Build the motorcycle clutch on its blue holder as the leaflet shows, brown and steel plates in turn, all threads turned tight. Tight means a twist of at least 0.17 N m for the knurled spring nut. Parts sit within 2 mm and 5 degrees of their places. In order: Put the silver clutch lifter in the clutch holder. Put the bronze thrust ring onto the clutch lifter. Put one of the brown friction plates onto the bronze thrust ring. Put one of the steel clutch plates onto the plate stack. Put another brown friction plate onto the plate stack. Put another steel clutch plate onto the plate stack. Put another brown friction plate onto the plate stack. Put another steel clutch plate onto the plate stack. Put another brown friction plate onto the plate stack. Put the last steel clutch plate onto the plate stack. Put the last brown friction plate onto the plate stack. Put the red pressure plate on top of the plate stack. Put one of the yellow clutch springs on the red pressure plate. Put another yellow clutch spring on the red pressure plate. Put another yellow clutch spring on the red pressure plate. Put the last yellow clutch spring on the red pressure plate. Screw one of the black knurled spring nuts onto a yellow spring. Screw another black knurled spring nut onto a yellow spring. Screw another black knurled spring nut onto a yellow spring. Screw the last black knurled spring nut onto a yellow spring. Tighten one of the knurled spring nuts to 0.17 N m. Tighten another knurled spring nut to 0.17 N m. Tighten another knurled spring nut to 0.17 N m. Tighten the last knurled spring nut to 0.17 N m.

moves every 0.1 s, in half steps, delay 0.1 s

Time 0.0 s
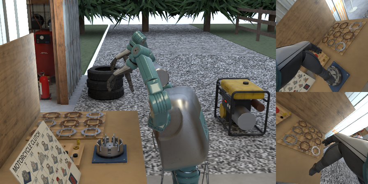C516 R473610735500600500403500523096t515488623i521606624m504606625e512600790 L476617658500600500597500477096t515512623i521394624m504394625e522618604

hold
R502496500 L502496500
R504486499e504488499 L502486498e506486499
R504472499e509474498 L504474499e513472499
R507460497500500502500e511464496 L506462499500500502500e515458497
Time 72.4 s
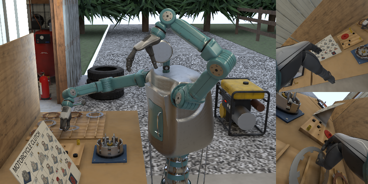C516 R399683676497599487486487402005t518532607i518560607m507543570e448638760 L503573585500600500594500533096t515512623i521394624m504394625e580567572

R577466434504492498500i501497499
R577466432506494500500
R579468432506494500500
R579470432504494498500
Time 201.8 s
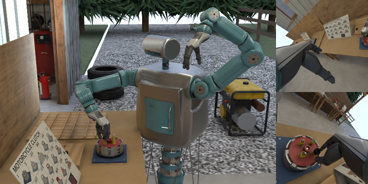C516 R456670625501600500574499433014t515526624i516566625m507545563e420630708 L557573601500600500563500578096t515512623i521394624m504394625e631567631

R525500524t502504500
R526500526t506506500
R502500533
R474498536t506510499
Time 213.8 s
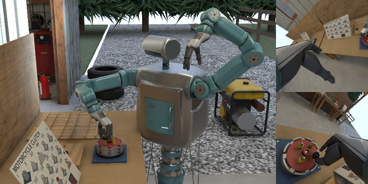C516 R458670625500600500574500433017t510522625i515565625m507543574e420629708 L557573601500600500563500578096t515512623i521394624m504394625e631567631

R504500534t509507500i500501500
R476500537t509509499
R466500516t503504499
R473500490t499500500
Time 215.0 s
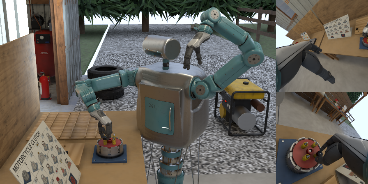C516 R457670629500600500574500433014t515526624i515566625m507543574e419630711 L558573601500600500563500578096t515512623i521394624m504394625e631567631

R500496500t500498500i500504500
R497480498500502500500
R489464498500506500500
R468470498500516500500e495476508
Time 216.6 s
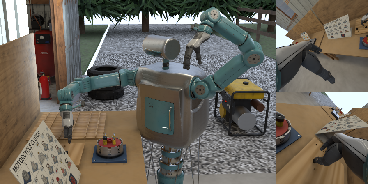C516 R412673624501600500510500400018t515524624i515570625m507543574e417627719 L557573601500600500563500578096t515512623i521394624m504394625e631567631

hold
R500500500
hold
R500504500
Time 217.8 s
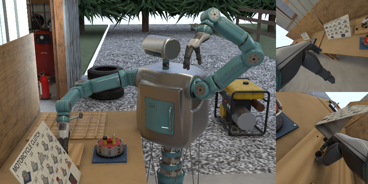C516 R408687624500600500503500400018t515524624i515570625m507543574e418633718 L557573601500600500563500578096t515512623i521394624m504394625e631567631

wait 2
Rt500505500i500496500
hold
Ri500496500
Rt500504500i500496500
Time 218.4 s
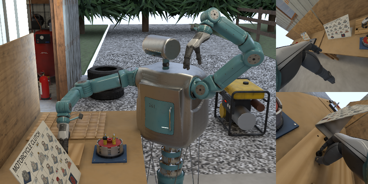C516 R408687624500600500503500400013t515527624i515567625m507543574e418633718 L557573601500600500563500578096t515512623i521394624m504394625e631567631

Ri500496500
Rt500503500i500496500
Rt500502499i500498499
Rt500506498i501494498m500500498
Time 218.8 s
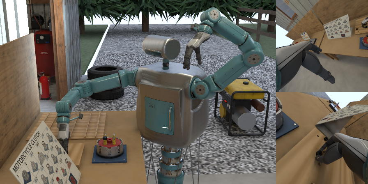C516 R408687624500600500503500400010t516529624i515564626m507543574e418633718 L557573601500600500563500578096t515512623i521394624m504394625e631567631

Rt500508498i501492498m500500497
Ri501493498m500500497
Rt500508498i501492498m500500497
Rm500500497
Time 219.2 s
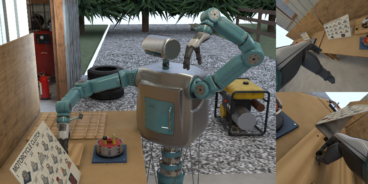C516 R408687624500600500503500400008t515530624i515563625m507544571e418633718 L557573601500600500563500578096t515512623i521394624m504394625e631567631

Rt500509498m500500497
hold
Rm500500497
hold
R500490500m500500497
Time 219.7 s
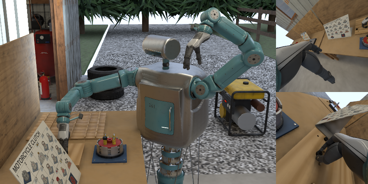C516 R408687624500600500503500400008t515531624i515563625m507544567e418633718 L557573601500600500563500578096t515512623i521394624m504394625e631567631

R500472500
R502454501m500501498
R504448501
R516450501500494500500
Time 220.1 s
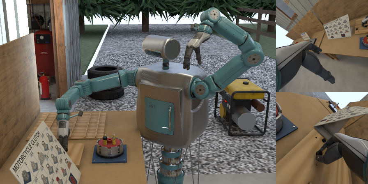C516 R408682624500600500503500400008t515531624i515563625m507544564e417631718 L557573601500600500563500578096t515512623i521394624m504394625e631567631

R538456504500484500500
R562462505500476500500e497480505
R579468507500470500500
R588472508500466500500
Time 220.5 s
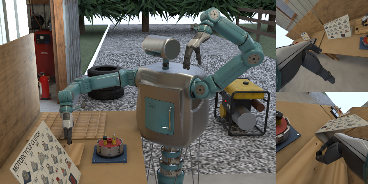C516 R415673624500600499513499401008t515531624i515563625m507545564e416627719 L557573601500600500563500578096t515512623i521394624m504394625e631567631

R593474508500464500500
R593476508501464498500
R593478508501464498500
R593484508501464498500
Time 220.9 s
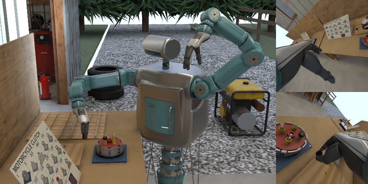C516 R435667626500600499537500407008t515531624i515563625m507545564e417626719 L557573601500600500563500578096t515512623i521394624m504394625e631567631

R594488507500464500500
R591492507500464500500e507494471
R588496508501466498500
R577500507501470498500
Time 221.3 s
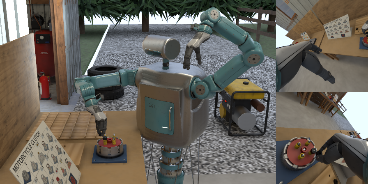C516 R454664628500600499560500420008t515531624i515563625m507545564e418625713 L557573601500600500563500578096t515512623i521394624m504394625e631567631

R561502506500476500500
R538502504500486500500
R516500501
R503500499501498498500
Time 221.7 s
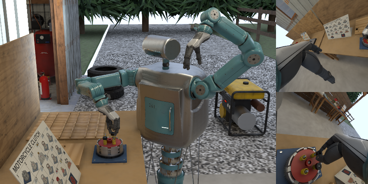C516 R467664629500600500573500432008t515531624i515563625m507545564e420626708 L557573601500600500563500578096t515512623i521394624m504394625e631567631

hold
R500500500500500500500
R500504500
R499514502497500501500
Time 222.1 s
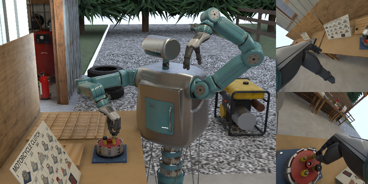C516 R468664629500600500574500433008t515531624i515563625m507545564e420626708 L557573601500600500563500578096t515512623i521394624m504394625e631567631

R499520502
R500518500
R500516500
R500516500
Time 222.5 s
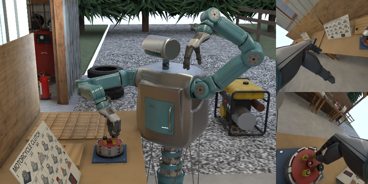C516 R468668629500600499574499433008t515531624i515563625m507545564e420628709 L557573601500600500563500578096t515512623i521394624m504394625e631567631

R500510500499500502500
R500504500
hold
hold
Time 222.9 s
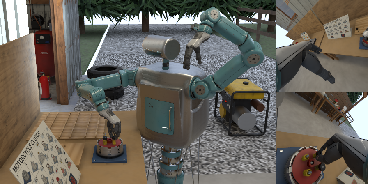C516 R468669629499600498574499433008t515531624i515563625m507545564e420629709 L557573601500600500563500578096t515512623i521394624m504394625e631567631

R500504519503500499500t501506499i501494499m500500499
R498506532t500502500i500498500
R492506519t500498500i500499499m500500501
R483502493t500495501i501498499m500500501
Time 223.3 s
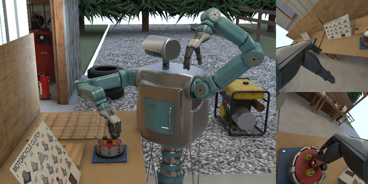C516 R468670632500600499574500433006t515534624i515567626m507545563e419629711 L558573601500600500563500578096t515512623i521394624m504394625e631567631

R474502478t500495500i501498499
R472502474t500496500i500497499
R496502469t500497500
R528500465i500494499e515494462
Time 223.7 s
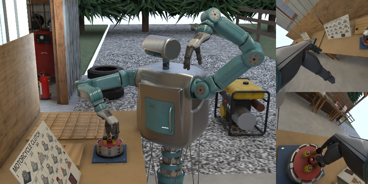C516 R464670629500600499574500433014t515529624i515571626m507545564e419630710 L558573601500600500563500578096t515512623i521394624m504394625e631567631

R536498485500500500500i500498500e509492475
R527500510t500499500m500499503e499494502
R524500525i500501500
R525500528t506505500m500500502
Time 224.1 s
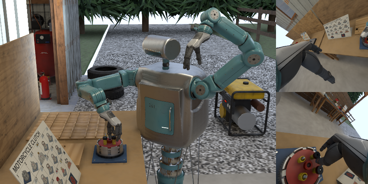C516 R469670626499600500574500433018t510522624i515566625m507544564e421628705 L557573601500600500563500578096t515512623i521394624m504394625e631567631

R504500534t508508499m500500501
R474500536t507509499
R464500515t502503499m500500502
R473500490t499499500
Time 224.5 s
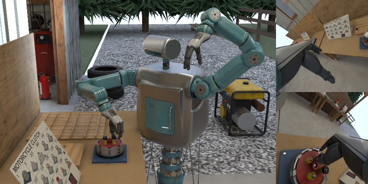C516 R469670633499600499574500433013t517527624i515567625m507544567e419629711 L558573601500600500563500578096t515512623i521394624m504394625e631567631

R476500475m499500505
R473502472t498498501
R498502467i500494499
R528500465i500494499
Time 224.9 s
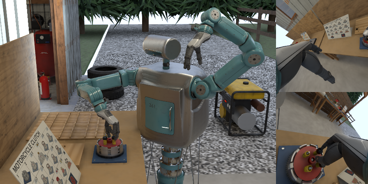C516 R465670629500600500574500433016t516526624i515571626m506544571e420629710 L558573601500600500563500578096t515512623i521394624m504394625e631567631

R536498485i500498500
R527500510i500500501m500500501
R525500524t502504499i500501500
R525500528t505505499e494494513
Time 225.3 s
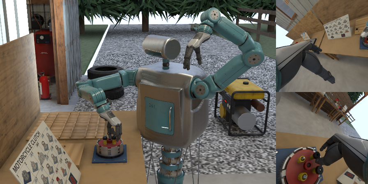C516 R469670626499600499574500433019t511522625i515567625m506544572e421629705 L557573601500600500563500578096t515512623i521394624m504394625e631567631

R501500534t507508499e487494530
R474500536t506510499e484498542
R466500516t502503500e491500525
R473500490t499499500m500500501
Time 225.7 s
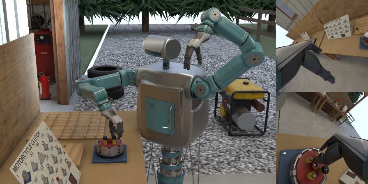C516 R469670633499600499574500433014t516527624i515567625m506544573e419628711 L558573601500600500563500578096t515512623i521394624m504394625e631567631

R476500475
R474502471
R498502467i499494499
R528500465i500494500
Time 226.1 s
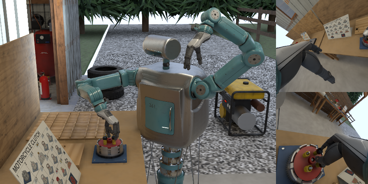C516 R465670629500600500574500433016t516526624i515571626m506544573e419629710 L558573601500600500563500578096t515512623i521394624m504394625e631567631

R536498485i500498500
R526500512i500501500
R524500525i500501500
R526500526t505505500
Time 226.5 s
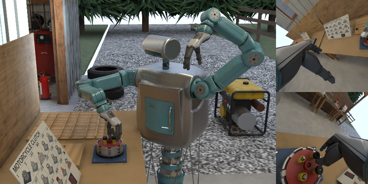C516 R469670626499600499574500433019t511522624i515567625m506544574e421629706 L557573601500600500563500578096t515512623i521394624m504394625e631567631

R502500533t506508500
R474500536t505509499e484496542
R464502515t502503500e490494527
R473500490t500499500
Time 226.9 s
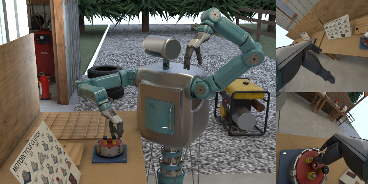C516 R469670633499600499574500433014t516527624i515568625m506544574e419629711 L558573601500600500563500578096t515512623i521394624m504394625e631567631

R476500475t499498500
R474502471
R498502467i499494499
R529500467t499500500
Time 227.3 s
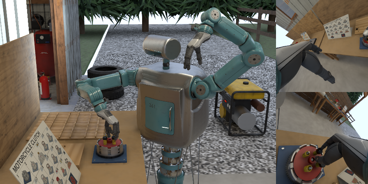C516 R464670629500600500574500433016t516526624i515571626m506544574e419629710 L558573601500600500563500578096t515512623i521394624m504394625e631567631

R536498485i500498500
R526500512i501500500m500500501
R524500525i500501500
R526500526t505505500
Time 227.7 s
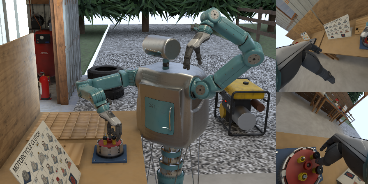C516 R469670626499600499574500433019t511522625i515567625m506544574e421629706 L557573601500600500563500578096t515512623i521394624m504394625e631567631

R502500533t507508500
R474500536t506509499
R464502515t502503499
R473502490t499499500
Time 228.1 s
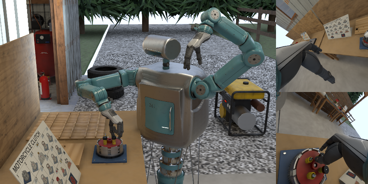C516 R469670633499600499574500433014t516527625i515568625m506544574e419629711 L558573601500600500563500578096t515512623i521394624m504394625e631567631

R476500475i500498500e504494486
R470500476e503492488
R477502487i500494499
Ri500493499
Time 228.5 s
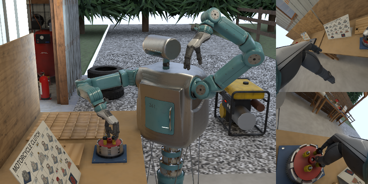C516 R464670629500600499574500433017t516526625i515572626m506544574e419628710 L558573601500600500563500578096t515512623i521394624m504394625e631567631

hold
R500500500i501494499
R502500497t499500500i501494499
R519500482
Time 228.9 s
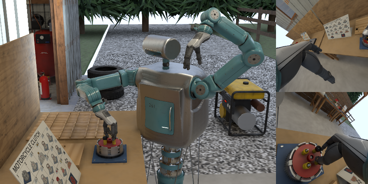C516 R463670629500600500574500433015t516526625i515569626m506544574e419628710 L557573601500600500563500578096t515512623i521394624m504394625e631567631

R537500469
R536498485i500499500
R526500512i500503501
R526500526
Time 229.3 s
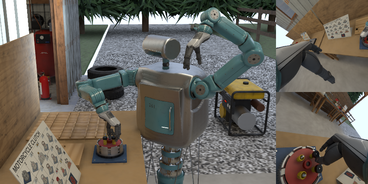C516 R468670625499600500574500433016t513523625i515564625m506544574e421628705 L557573601500600500563500578096t515512623i521394624m504394625e631567631

R526500526t505505499
R502500533t507507499
R473500535t506509499
R464500515t502503500
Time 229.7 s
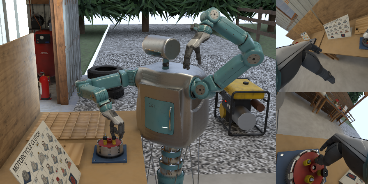C516 R471670631499600500574500433016t515524624i516567626m506544574e420629709 L557573601500600500563500578096t515512623i521394624m504394625e631567631

R473500490t499500500
R476500475t498498500i499499499e503494488
R474500471
R498502467i499494498
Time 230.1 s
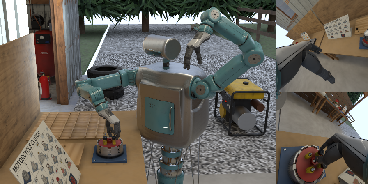C516 R466670631500600500575500433016t516527624i516572626m506544574e419629711 L558573601500600500563500578096t515512623i521394624m504394625e631567631

R529500467i500495499
R536498485i500498500
R527500510i500500501
R524500525
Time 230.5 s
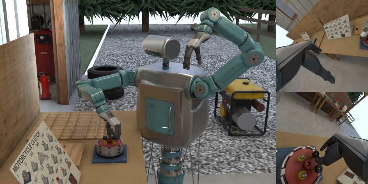C516 R468670625499600500574500433018t513522624i515567625m506544574e421628705 L557573601500600500563500578096t515512623i521394624m504394625e631567631

R525500528t505506500
R502500533t507508500
R475500534t506509499
R464500515t502503500
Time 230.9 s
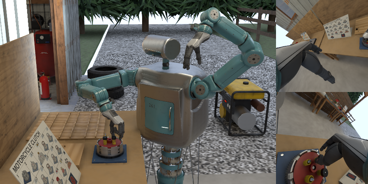C516 R471670631499600499574500433016t515525625i515568626m506544574e420629709 L558573601500600500563500578096t515512623i521394624m504394625e631567631

R473502490t499499500e499496502
R476502475i500499499e503494488
R473502472i500496499
R498502467i500494498
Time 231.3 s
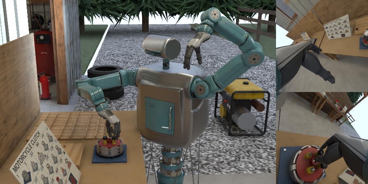C516 R466670631500600499574500433016t516527624i515572626m506544574e419628711 L558573601500600500563500578096t515512623i521394624m504394625e631567631

R528500465
R536498485i500499500
R527498510
R525500524
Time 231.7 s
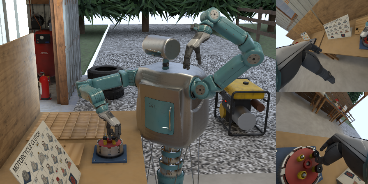C516 R468670625499600500574500433017t514523625i515567625m506544574e421628705 L557573601500600500563500578096t515512623i521394624m504394625e631567631

R526500526t505505499
R504500534t506508499
R474500536t506509499
R463500516t502503500
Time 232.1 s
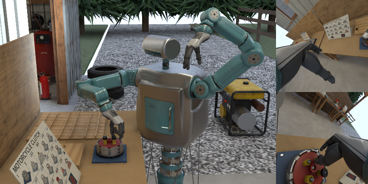C516 R471670631499600499574500433017t515524624i515568625m506544574e420629708 L557573601500600500563500578096t515512623i521394624m504394625e631567631

R473500490t499500500
R476500475e504494486
R474502471t499499500e504492486
R498502467t499499500i499494499
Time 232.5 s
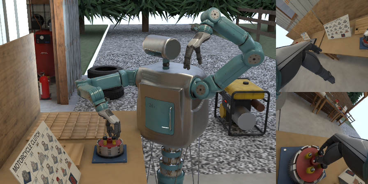C516 R466670631500600500575500433016t516527624i516572626m506544574e419629711 L558573601500600500563500578096t515512623i521394624m504394625e631567631

R529500467
R536498485i500499500
R526500512
R525500524i500501500
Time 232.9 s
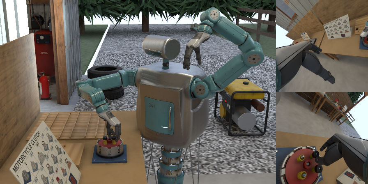C516 R468670625499600500574500433018t513523624i515567625m506544574e421628705 L557573601500600500563500578096t515512623i521394624m504394625e631567631

R526500526t506505500
R502500533t507508500
R474500536t506510499
R464502515t501503500
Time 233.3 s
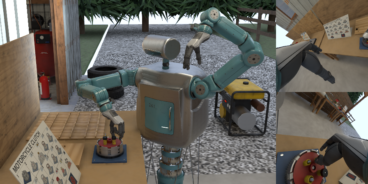C516 R471670631499600499574500433017t515524625i515568625m506544574e420628709 L558573601500600500563500578096t515512623i521394624m504394625e631567631

R473502490t499499500
R476500475
R474500474
R498502467i500494499
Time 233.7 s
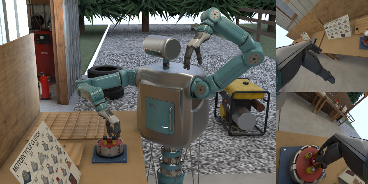C516 R466670631500600499575500433016t516526624i515572626m506544574e419629711 L558573601500600500563500578096t515512623i521394624m504394625e631567631

R528500465i500494499e515492459
R536500485i500498500
R526500512
R525500524i500501500
